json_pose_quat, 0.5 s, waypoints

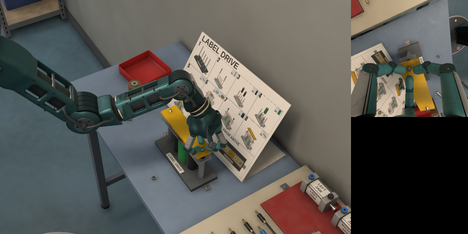R 536 -238 164, 0 0 -100, -59 81 0, 18, tips 0 -18 137, 15 8 137, -15 8 137. Base. Camera -37 -922 1263, 39 56 -74, 82 -57 1
{"arm": {"position": [0.536, -0.238, 0.164], "rotation": [0.001, -0.311, 0.950, -0.002], "gripper": 0.018, "thumb": [0.000, -0.018, 0.137], "index": [0.015, 0.008, 0.137], "middle": [-0.015, 0.008, 0.137]}, "base": [0.000, 0.000, 0.000]}

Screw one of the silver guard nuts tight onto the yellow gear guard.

{"arm": {"position": [0.536, -0.239, 0.149], "rotation": [0.000, -0.436, 0.900, -0.001], "gripper": 0.021, "index": [0.016, 0.009, 0.137], "middle": [-0.016, 0.009, 0.137]}}
